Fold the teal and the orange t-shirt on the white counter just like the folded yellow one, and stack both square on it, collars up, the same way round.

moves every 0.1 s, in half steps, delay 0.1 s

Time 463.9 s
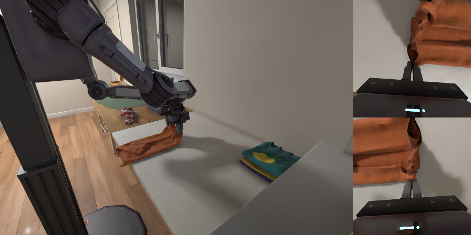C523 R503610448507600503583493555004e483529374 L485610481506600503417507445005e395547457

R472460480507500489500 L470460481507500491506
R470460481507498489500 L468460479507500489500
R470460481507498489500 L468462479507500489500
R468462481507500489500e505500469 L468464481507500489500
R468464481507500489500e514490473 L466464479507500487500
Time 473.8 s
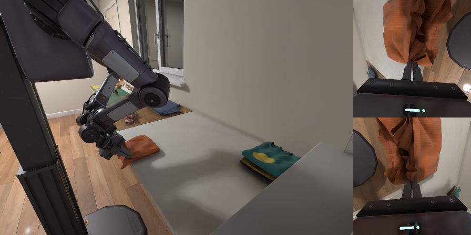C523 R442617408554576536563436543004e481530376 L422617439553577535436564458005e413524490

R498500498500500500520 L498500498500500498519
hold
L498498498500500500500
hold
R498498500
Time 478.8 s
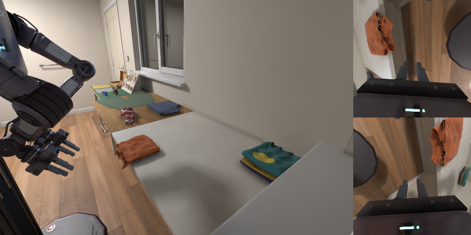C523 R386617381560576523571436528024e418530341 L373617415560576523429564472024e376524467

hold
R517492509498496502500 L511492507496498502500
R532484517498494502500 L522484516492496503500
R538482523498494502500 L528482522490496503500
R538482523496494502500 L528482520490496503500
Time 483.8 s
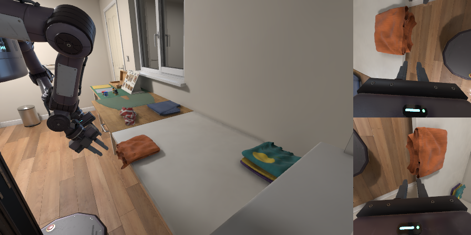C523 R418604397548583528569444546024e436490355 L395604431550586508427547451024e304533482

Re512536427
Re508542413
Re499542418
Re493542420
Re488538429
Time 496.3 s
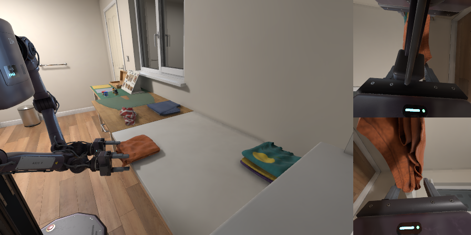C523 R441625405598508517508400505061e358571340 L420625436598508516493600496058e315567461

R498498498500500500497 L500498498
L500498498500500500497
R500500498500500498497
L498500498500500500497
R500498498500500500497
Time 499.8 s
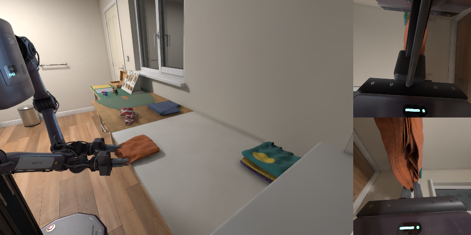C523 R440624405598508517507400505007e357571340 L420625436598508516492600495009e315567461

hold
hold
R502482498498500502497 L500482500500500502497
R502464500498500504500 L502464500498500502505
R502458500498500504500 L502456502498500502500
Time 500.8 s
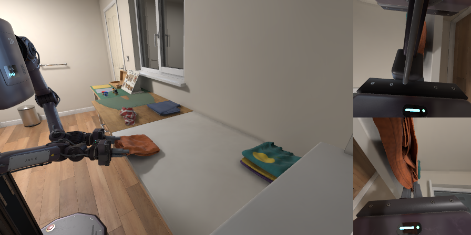C523 R442611406598515516514401509005e357571331 L422611437598514516487599491008e312562471

R511462507495500507500 L511462507495500509500
R515464509497500506500 L513464509495500509500
R515464509495500507500 L515464509495500507500
R515464511495500509500 L515464509495500507500
R517466511495500509500 L515466511495500509500
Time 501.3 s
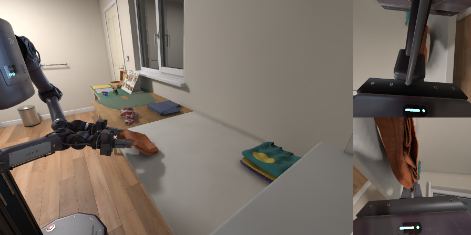C523 R446601409596522515520403514006e359571329 L426601440596522515480597486008e312558478

R519468510495500509500 L517468513495500509500
R519468512495500509500 L521468512495500509500
R521468512495500509500 L521468512495500509500
R523470512495500509500 L521470514495500509500
R523474514495500509500 L524472516495500509500
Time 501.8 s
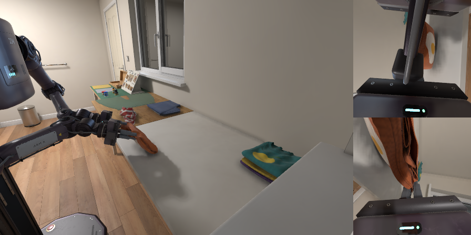C523 R452593413594531514528406519006e362571333 L431593444594531514472594481008e313554484

R526476516495500509500 L526476516495500509500
R526478518495500509500 L528478518495500509500
R528478520495500509500 L528480518495500509500
R530480517495500509500 L528478518495500509500
R526478516495500509500 L526478516495500509500
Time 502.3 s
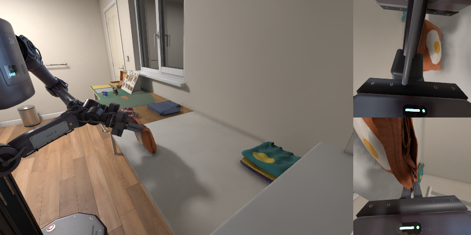C523 R459587418591539512536410524006e366571342 L439587449591539512464590476008e317551489

R521474512495500507500e527494530 L521474512495500507500
R515470509496500504500e536494521 L515470509494500505500
R513468507496500504500e542492516 L513468507496500504500
R512464505496500504500e546490516 L512462505497500506500
R510460505499500506500e548488518 L510458505
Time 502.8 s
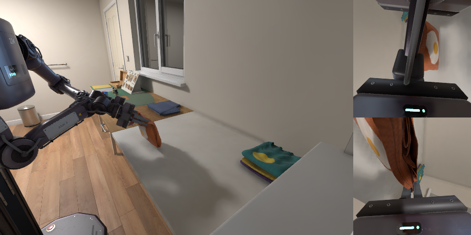C523 R465579422589545510541413528006e375569349 L444579452589545511459587472008e319547493

R506456503499500506500e548486518 L506458503496500504500
R504456500496500504500e542486518 L504458502496500504500
R502472500e525490514 L500472498
Re511496507
Le504496504
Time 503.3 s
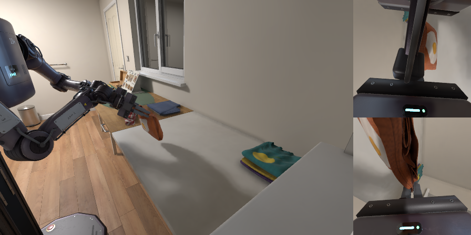C523 R467570423587549509544415530006e385566352 L446570454587548509456585470008e321544495

hold
L500498498
hold
R498498496
hold
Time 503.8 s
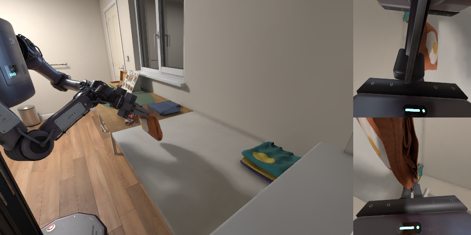C523 R467570423587548509544415530006e386566352 L446570454587548509456585470008e321544496

hold
hold
hold
hold
hold
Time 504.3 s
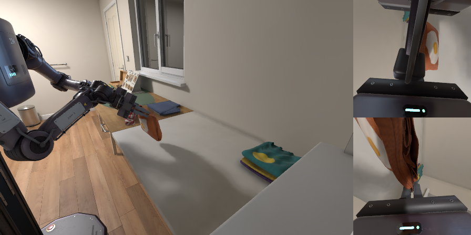C523 R467570423587548509544415530006e385566352 L446570454587548509456585470008e321544496

hold
hold
hold
hold
hold
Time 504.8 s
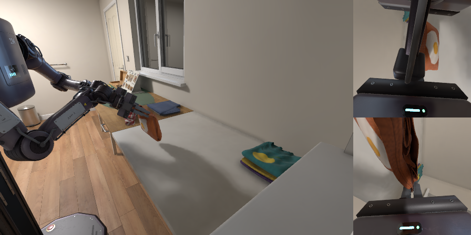C523 R467570423587548509544415530006e385566352 L446570454587548509456585470008e321544496

hold
hold
R505492488500498502500e492502501 L505492484500498502500
R514484477498496502500e482506500 L510484473498496502500
R517482470498496502500e482506500 L511482467498496502500
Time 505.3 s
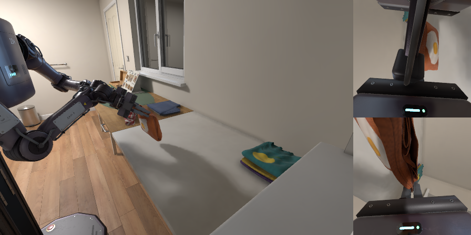C523 R467569422586549510545416530006e385566352 L447569452587549510456585470008e322545495

R515484471498496502500e492502497 L511482467498496502500
R516484473498496502500e494502497 L511484467498496502500
R516484473496496502500 L511484469496496502500
R516484473e519500484 L511486469496496504500
R516484473498496502500e524498478 L511486469498496504500
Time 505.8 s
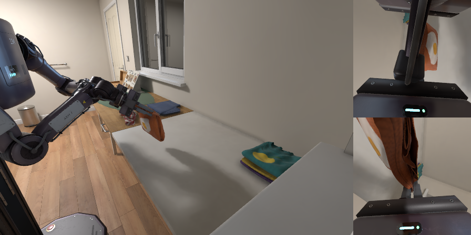C523 R472565415585552512545418534006e382568351 L450565444585551512455583465008e331550490

R516486473498496502500 L511486467498496502500
R516486473498496502500 L511486467498496502500
R516486473498496502500 L511486469498496502500
R516486473496494502500 L511486469498494502500
R516486473496494502500 L511488467496494502500
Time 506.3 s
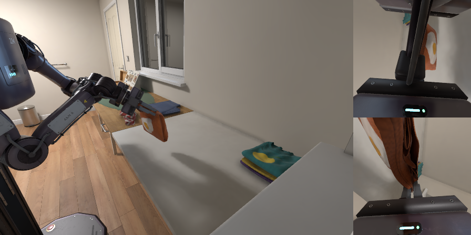C523 R477562408583554514546419538006e386568346 L454561436583554514454581462008e341551486

R517488470498496502500 L511488465496496502500
R517490470498496502500 L511490467498496504500
R515490471498496502500 L511492467498496504500
R516490473498496502500 L511492467496496502500
R516492473496496502500 L511492467496496502500
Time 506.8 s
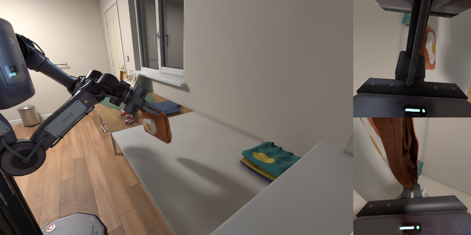C523 R482559400581556517546421542006e388568341 L458559427581557517454578458008e353550482

R516494473496494502500 L511492467498496502500
R516494473498494502500 L511494467498496502500
R515494471498496502500 L511496467496494502500
R514494473498496502500 L509496469496496502500
R509496483498498502500 L506496481498498502500
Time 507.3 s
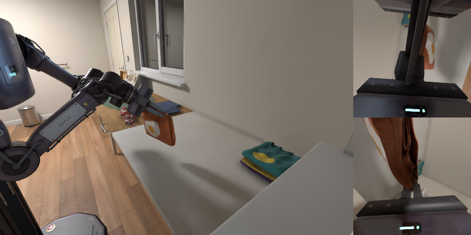C523 R487558392579559519546424546006e388568337 L461558418579559519454576454008e363549476

hold
hold
hold
hold
hold
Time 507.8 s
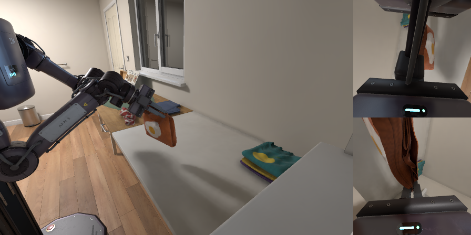C523 R488558391578559519546424546006e387568337 L462558417578560519454575453008e365549474

hold
R496496500 L496498500
hold
hold
hold
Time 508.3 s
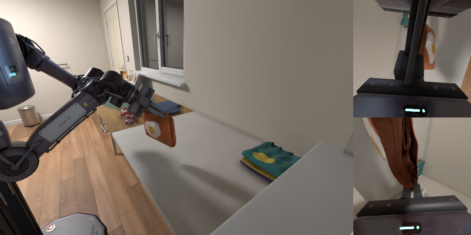C523 R488558391578559519546424546006e388568337 L462558417578560519454575453008e365549474

hold
hold
hold
hold
B504499499
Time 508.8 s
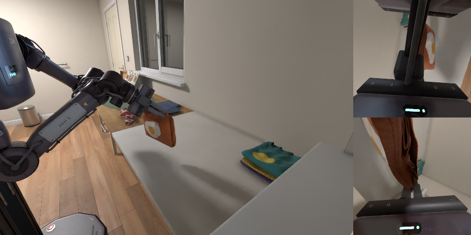C523 R488558391578559519546424546006e388568337 L462558417578560519454575453008e365549474

B510498497
B516497495
B522497494
B527496493
B532494491
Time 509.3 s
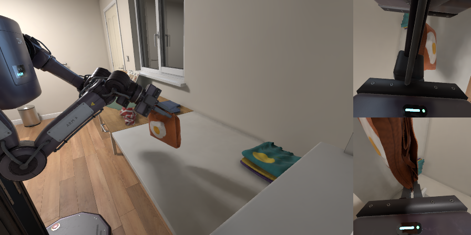C523 R496557390579559518547424546006e393568338 L470558416578560518453575454008e372549474

B536493489
B540493488
B543493488
L498500500 B546492487
B548491486
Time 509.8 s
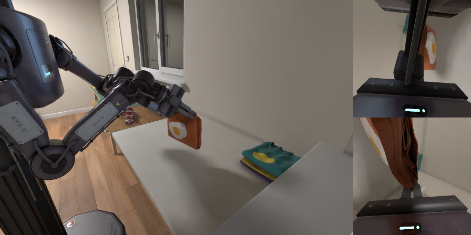C523 R518557387579559514549424544006e412568339 L493558414579560514451575456008e397549477

R498498500 B551491485
B552491485
B552490485
B551490486
B551491486
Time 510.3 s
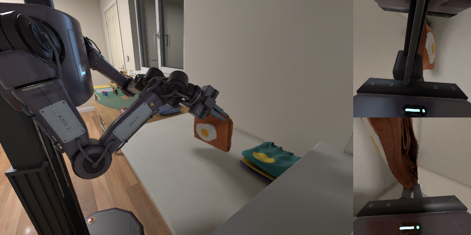C523 R546558381580559510551424541006e438568339 L524558410580560510448575459008e430549478

B550491486
B547491486
B544492487
B541493488
B538494489
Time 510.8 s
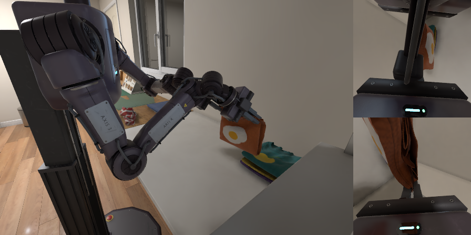C523 R573558375580559506553424538006e462568338 L551558404580560506446575462008e462549477

B533494491
B529495492
B524496493
B518497494
B512498496
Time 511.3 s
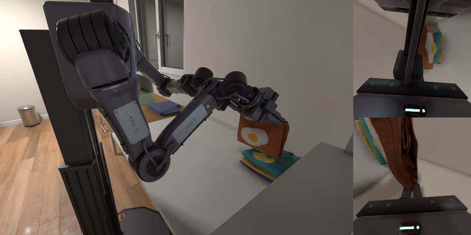C523 R589558370580559503555424536006e478568337 L568558400580560503445575464008e483548476

B507499498
hold
hold
hold
hold
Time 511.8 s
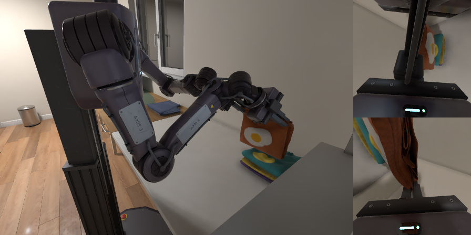C523 R590557369580559503555424536006e482568336 L570558399580560503445575464008e487548475

hold
hold
hold
hold
hold
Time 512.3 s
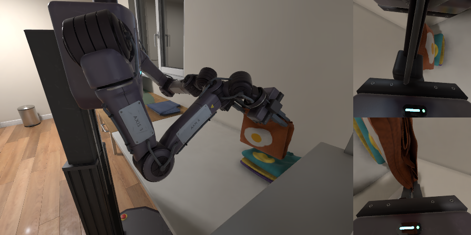C523 R591558369580559503555424536006e482568336 L571558399580560503445575464008e487549475

hold
hold
hold
hold
hold
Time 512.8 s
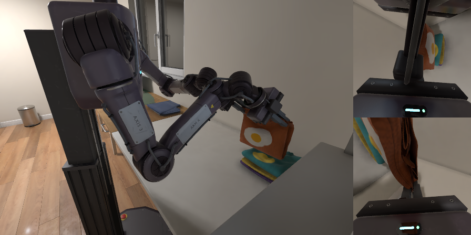C523 R591558369580559503555424536006e482568336 L571558399580560503445575464008e487549475

hold
hold
hold
hold
hold
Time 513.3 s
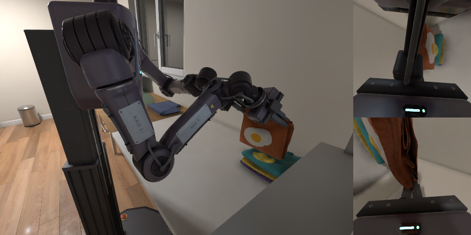C523 R591558369580559503555424536006e482568336 L571558399580560503445575464008e487549475

hold
hold
hold
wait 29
R501504492 L501504492
R505510486 L505510484
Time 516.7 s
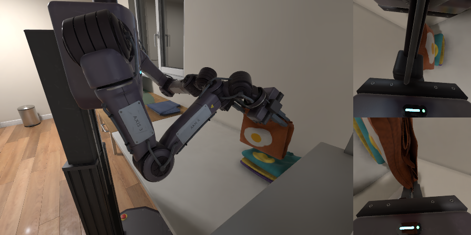C523 R591558369580559503555424536006e482568336 L571558399580560503445575464008e487549475

R505514484500500502500 L506514481
R505514486 L505514484498500502500
R505516488498500500500 L503514488
R501518492498500500500 L501516492
R499516494 L500516496498500500500
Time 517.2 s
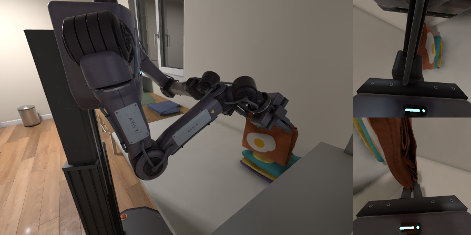C523 R593562365580560502555425536006e477569340 L572562395579561502444574463008e489549472

R498516498498500502500 L498518498
R498520500 L498520500
R498520500 L498522500500500502500
R498520502500500502500 L498520500498500502500
R500516502498500502500 L500516500498500502500
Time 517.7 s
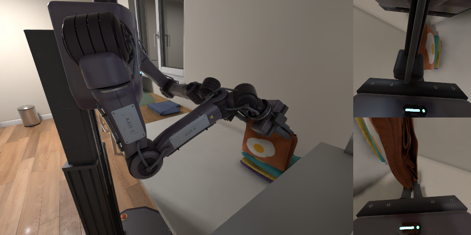C523 R593567364579561502556426537006e474570341 L573568395579561502444574463008e488550471

R502514504498500502500 L505512506498500504500
R507510507498500502500e515496511 L507510507
R513508509496500504500e523494512 L511510509496500502500
R515506513496500504500 L515508513496500502500
R515508513498500504500 L515508515496500504500
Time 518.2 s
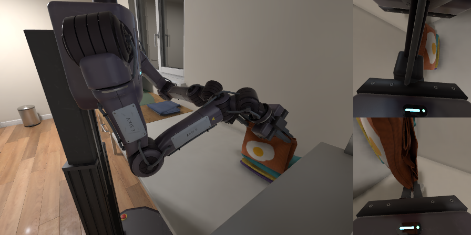C523 R595571366577563501558429539006e476569343 L575571396577563501442571461008e485553470

R515506513498500504500 L515506511
R513506513 L513506509498500502500
R513508511498500502500 L513508511498500504500
R511508511496500502500 L513508511
R513506511496500502500 L511508511498500502500
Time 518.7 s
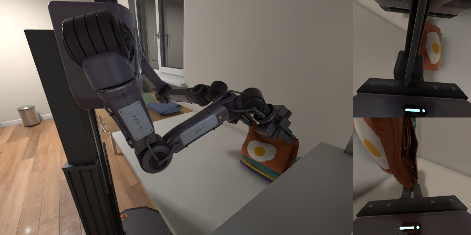C523 R600574369575566499561431540006e481568345 L580574399575566499439568460008e481557466

R513508509498500502500 L511510511496500502500
R513508511498500502500 L513508509496500502500
R511508509498500504500 L513508511498500504500
R511508509498500504500 L511508511
R513508511 L511508509498500502500
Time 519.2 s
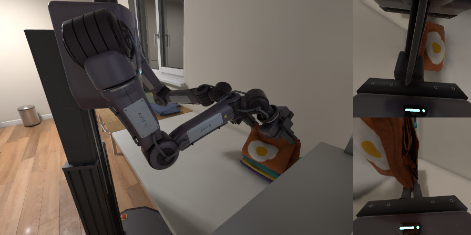C523 R604577372573568498563434541006e486566346 L584577402573568498437566458008e479559463

R511508511498500502500 L511508509498500502500
R505502506 L507504505498500502500
R500500502
hold
L496498500
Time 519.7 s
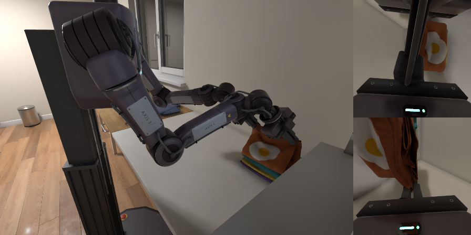C523 R607579374572569497564436542006e489565347 L587579404572570497436564457008e479560461

hold
hold
hold
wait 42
R504502504498500502500 L505502506498500502500
R511506509496500504500 L511506509
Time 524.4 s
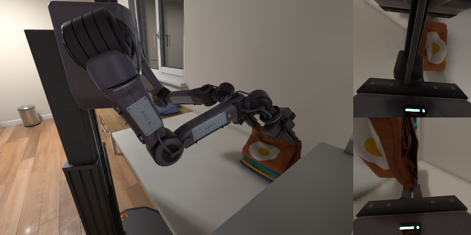C523 R607579374572570497564436542006e489565347 L587579404572570497436564457008e478560461

R513506513496500504500 L515508511496500504500
R513508513496500504500 L515508513496500504500
R511508511498500504500 L513508511496500504500
R511510509498500504500 L511510511
R511510509496500504500 L511510511498500502500
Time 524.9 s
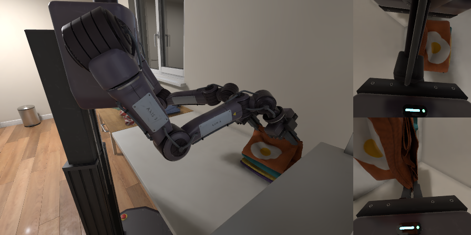C523 R612582377569573495567440544006e494562349 L592582407569572495434560456008e478561457

R511510509496500504500 L511510511496500504500
R511510509496500504500 L513510509496500504500
R511510509496500504500 L511512509496500504500
R511510509496500504500 L511510509496500504500
R511512509496500504500 L511512509497500506500
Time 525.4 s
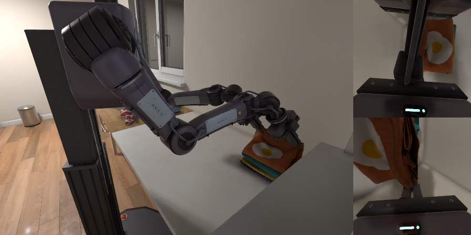C523 R615585379565575492569444546006e499558352 L595585410566575493431556454008e479561454

R511512509496500504500 L511512509497500506500
R511512509496500504500 L511512509496500504500
R509514507497498506500 L511514509496500504500
R509512507497498506500 L509514507496500504500
R509514507496500504500 L509514507497500506500
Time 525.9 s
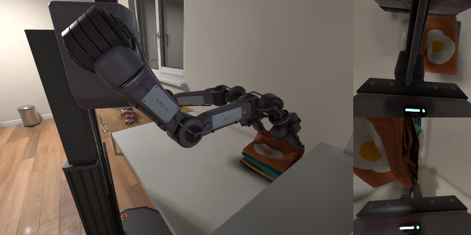C523 R619590382561578490572450548006e503554355 L599589412562578490428551452008e481560451

R509514507496502504500 L509514509497500506500
R509514509497500506500 L509514509497500506500
R509512507497500506500 L509514507495500507500
R507514505497500506500 L509514507495500507500
R507514505497500506500 L507514505496500504500
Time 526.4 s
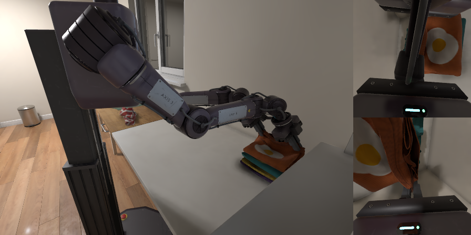C523 R622594384557581487575455549006e508549358 L602594415557581487425544450008e484558448

R502506504 L502506504498500502500
R498498500498500500500
hold
hold
hold
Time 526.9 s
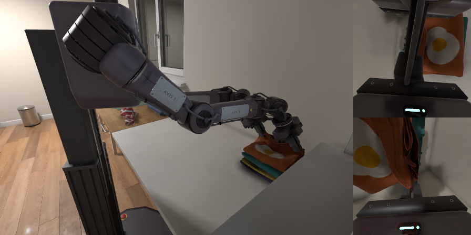C523 R623596385555582486575458550006e511546360 L603595415556582486425543450008e486557447

hold
hold
R496498498
L498498500
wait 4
R491488495502500498500e496502504 L492490497502500498500
R487480491505500493500 L487482491504500496500
